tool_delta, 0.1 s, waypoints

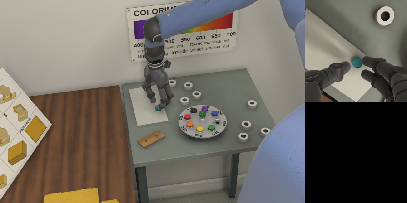R -42 1180 1416, 0 100 0, 72 0 -69, 22, tips 0 -23 177, 15 21 178, -15 22 178. Camera 1226, -3 64 77, 100 5 0

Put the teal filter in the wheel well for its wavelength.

R499499519500500500501t500500499i500500500m500499500
